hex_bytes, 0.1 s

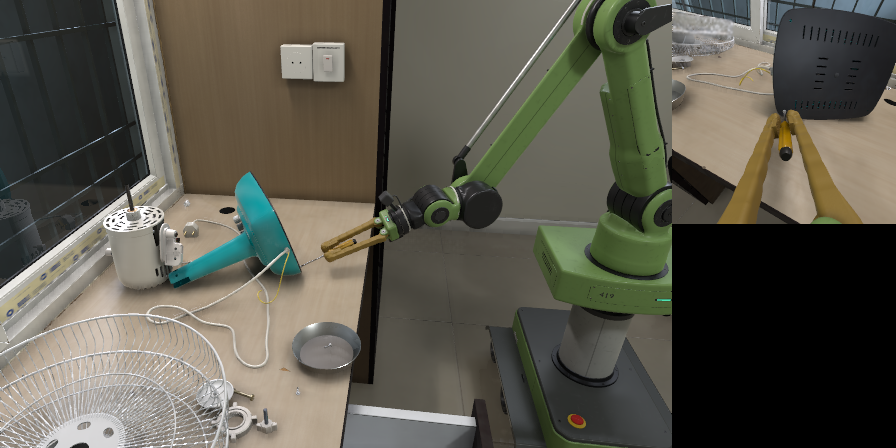R -15 550 924, -92 36 -18, -31 -34 89, 10. Camera 606, 0 46 89, 100 0 0

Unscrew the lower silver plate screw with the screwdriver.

7F97ED7FE8157F65C9FFF
